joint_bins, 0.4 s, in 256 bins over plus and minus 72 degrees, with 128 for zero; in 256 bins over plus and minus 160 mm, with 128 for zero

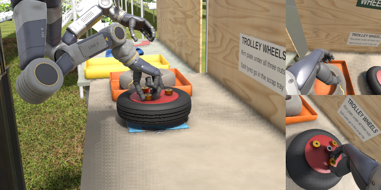R joints 70 35 -107 114 13 -69 35, 418 -112 108, 0 0 -100, 96 27 0, 23, tips 8 29 123, 25 67 125, 6 66 125, -10 41 57, -22 41 52. L joints 82 22 -45 107 61 -82 11, 460 311 241, 23 -64 -73, -96 -27 -6, 65, tips 15 -7 124, 21 -87 125, 4 -87 126, -13 -87 122, -28 -89 109. Torso joints 716. Base. Camera 290 -1254 457, 9 95 -29, 99 -11 -3

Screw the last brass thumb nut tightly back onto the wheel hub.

121 160 130 116 194 159 66 70 133 125 129 127 125 128 128 130 129 128 127 135 129 126 133 128 128 128 128 128 128 128 172 128 128 128 128 128 128 128 128 128 128 128 128 128 128 128 128 128 128 128
